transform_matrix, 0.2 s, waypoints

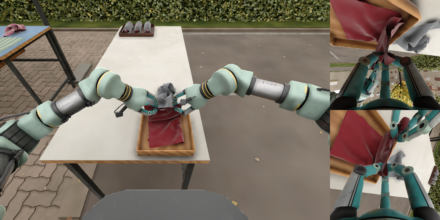R 575 -50 949, 29 59 -75, 92 5 40, 0, tips 0 -10 145, 5 4 143, -6 4 144. L 569 47 947, 35 -56 -75, 62 74 -26, 0, tips 0 8 148, 9 -5 149, -6 -3 148. Base. Head 0 45. Camera 108 0 1397, 70 0 -71, 0 -100 0
right matrix: -0.267 0.918 0.294 0.575 0.806 0.045 0.590 -0.050 0.528 0.395 -0.752 0.949; gripper: 0.000; thumb: 0.000 -0.010 0.145; index: 0.005 0.004 0.143; middle: -0.006 0.004 0.144
left matrix: -0.705 0.619 0.346 0.569 0.377 0.740 -0.558 0.047 -0.601 -0.263 -0.755 0.947; gripper: 0.000; thumb: 0.000 0.008 0.148; index: 0.009 -0.005 0.149; middle: -0.006 -0.003 0.148
base: 0.000 0.000 0.000
head: 0.002 0.784

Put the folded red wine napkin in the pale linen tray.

right matrix: -0.280 0.907 0.313 0.561 0.810 0.049 0.584 -0.051 0.515 0.417 -0.749 0.940; thumb: 0.000 0.000 0.140; index: -0.004 -0.002 0.137; middle: 0.005 -0.003 0.137
left matrix: -0.710 0.620 0.333 0.555 0.375 0.734 -0.566 0.046 -0.596 -0.277 -0.754 0.939; gripper: 0.011; thumb: 0.000 -0.009 0.138; index: -0.014 0.008 0.134; middle: 0.013 0.008 0.134
head: 0.003 0.784
